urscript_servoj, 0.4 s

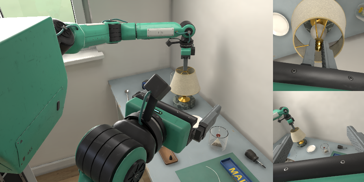R joints 29 12 -13 137 -123 74 1, 495 -31 534, 49 86 -12, 86 -50 -10, 110. L joints 37 73 -36 70 -103 87 167, 525 713 238, 0 -1 -100, 6 100 -1, 13. Torso joints 762. Base. Camera 475 -404 786, -17 83 -53, 98 16 -8
servoj([0.4975, 0.2017, -0.2349, 2.3884, -2.1550, 1.2885, 0.0180]) # right
rq_move(0) # right
servoj([0.6460, 1.2717, -0.6228, 1.2147, -1.8048, 1.5250, 2.9119]) # left
rq_move(224) # left
set_torso([0.762])
set_base([0.000, 0.000, 0.0000])

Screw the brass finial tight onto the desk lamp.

servoj([0.6566, 1.2708, -0.6334, 1.2105, -1.8024, 1.5275, 2.7096]) # left
rq_move(234) # left
set_base([0.000, 0.000, -0.0002])
